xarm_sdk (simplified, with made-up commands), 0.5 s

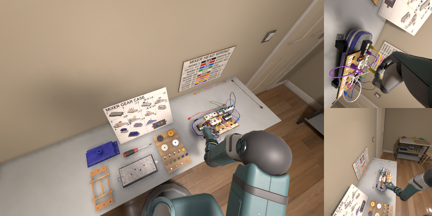R 325 509 177, 85 42 -33, -48 87 -12, 0, tips 18 41 107, 20 51 108, 6 45 63. Base. Head 82 58. Camera -50 241 931, 7 52 -85, 99 -14 0
arm.set_servo_cartesian([324.8, 509.3, 177.0, -160.2, 69.6, -132.6])
arm.set_gripper_position(0)
arm.move_thumb(17.9, 40.8, 107.2)
arm.move_index(19.8, 51.1, 107.7)
arm.move_middle(6.4, 45.1, 62.8)
base.move(0.0, 0.0, 0.0)
head.move(82.0, 58.1)

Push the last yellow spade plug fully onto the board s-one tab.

arm.set_servo_cartesian([323.8, 509.1, 168.0, -171.7, 76.7, -143.5])
arm.set_gripper_position(3)
arm.move_thumb(19.8, 55.8, 97.2)
arm.move_index(21.7, 38.1, 98.7)
arm.move_middle(6.4, 45.8, 62.1)
